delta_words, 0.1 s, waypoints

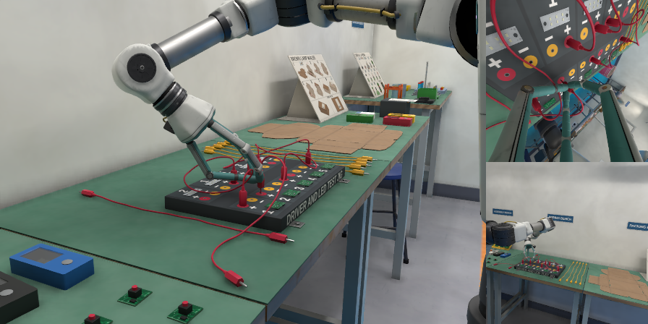R 26 242 832, 70 69 18, 67 -72 16, 2, tips 0 -3 197, 9 2 198, -9 3 198. Base. Camera 1102, 0 25 97, 100 -1 0

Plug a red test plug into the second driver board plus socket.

R down 4 tipnear 1 tipright 1 close 2t500505498i487495495m513495496 B500500500
